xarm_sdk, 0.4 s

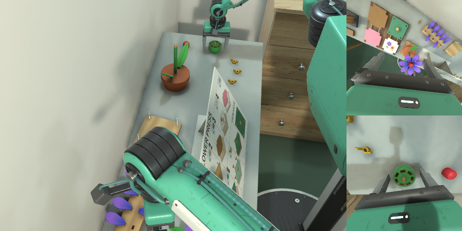R 256 -746 30, 0 0 -100, 99 -14 0, 85. L 600 241 463, 0 0 -100, 0 -100 0, 110. Base. Camera 614 553 1143, -8 -63 -77, -99 13 0
right.set_servo_cartesian([256.4, -745.6, 29.6, -179.8, 0.0, 81.7])
right.set_gripper_position(656)
left.set_servo_cartesian([600.3, 241.1, 463.1, -179.9, 0.1, 0.0])
left.set_gripper_position(850)
base.move(0.0, 0.0, 0.0)

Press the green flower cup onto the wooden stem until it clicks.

right.set_servo_cartesian([256.6, -746.2, 28.4, -179.8, 0.0, 81.3])
right.set_gripper_position(346)
left.set_servo_cartesian([600.2, 241.3, 463.2, -180.0, 0.2, 0.0])
base.move(0.0, -0.1, 0.0)
